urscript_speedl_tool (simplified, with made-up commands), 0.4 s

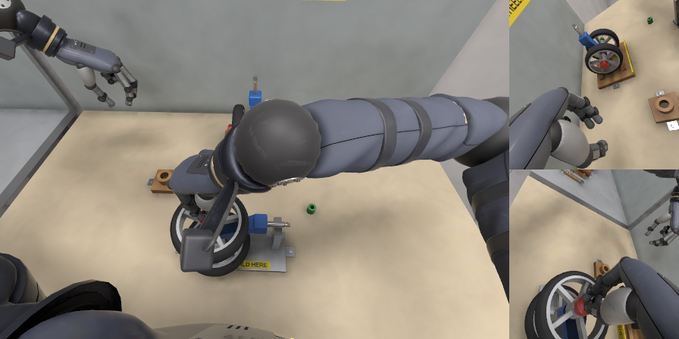R -81 335 168, 0 100 0, -90 0 45, 0, tips 15 41 125, 24 51 126, 6 53 125, -10 40 66, -22 39 60. L -323 328 457, 0 100 0, -95 0 -30, 24, tips 15 -27 124, 24 -66 125, 6 -67 126, -10 -40 66, -21 -39 60. Base. Camera 530, 0 80 60, 100 0 0

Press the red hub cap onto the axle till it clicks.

right: speedl(in_tool([0.000, -0.001, 0.026, 0.00, 0.00, 0.00]), a=5)
right: rq_move(255)
right: set_thumb([0.002, 0.021, -0.007])
right: set_index([-0.003, -0.011, -0.006])
right: set_middle([-0.001, -0.013, -0.004])
right: set_ring([0.000, -0.001, -0.010])
right: set_little([0.003, 0.000, -0.009])
left: speedl(in_tool([0.000, 0.000, 0.000, 0.00, 0.00, 0.00]), a=5)
left: rq_move(191)
left: set_thumb([0.000, 0.000, 0.000])
left: set_index([0.000, 0.000, 0.000])
left: set_middle([0.000, 0.000, 0.000])
left: set_ring([0.000, 0.000, 0.000])
left: set_little([0.000, 0.000, 0.000])
set_base([0.000, 0.000, 0.000])
